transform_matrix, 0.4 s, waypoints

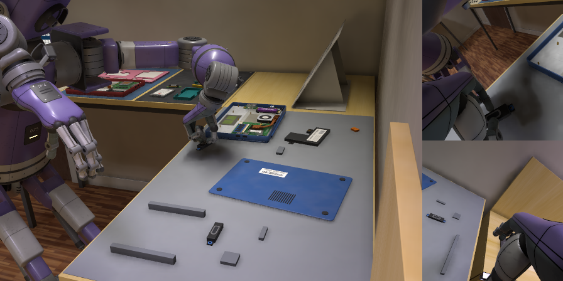R 514 -215 220, 0 0 -100, 100 0 0, 96, tips 15 -12 123, 21 106 124, 4 106 125, -13 107 122. L 430 270 38, 14 1 -99, 99 3 14, 5, tips 17 -32 107, 19 -60 108, 6 -43 66, -10 -41 58. Base. Camera 1077 -596 514, -54 75 -39, 82 57 -5
right matrix: 0.000 1.000 0.000 0.514 1.000 0.000 0.000 -0.215 0.000 0.000 -1.000 0.220; gripper: 0.096; thumb: 0.015 -0.012 0.123; index: 0.021 0.106 0.124; middle: 0.004 0.106 0.125; ring: -0.013 0.107 0.122
left matrix: -0.027 0.989 0.143 0.430 1.000 0.026 0.006 0.270 0.003 0.143 -0.990 0.038; gripper: 0.005; thumb: 0.017 -0.032 0.107; index: 0.019 -0.060 0.108; middle: 0.006 -0.043 0.066; ring: -0.010 -0.041 0.058
base: 0.000 0.000 0.000

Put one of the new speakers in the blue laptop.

right matrix: 0.000 1.000 0.001 0.514 1.000 0.000 0.000 -0.215 0.000 0.001 -1.000 0.220
left matrix: -0.026 0.989 0.142 0.430 1.000 0.026 0.007 0.270 0.003 0.143 -0.990 0.043; gripper: 0.000; thumb: 0.018 -0.041 0.102; index: 0.020 -0.050 0.103; middle: 0.006 -0.044 0.063; ring: -0.010 -0.042 0.057
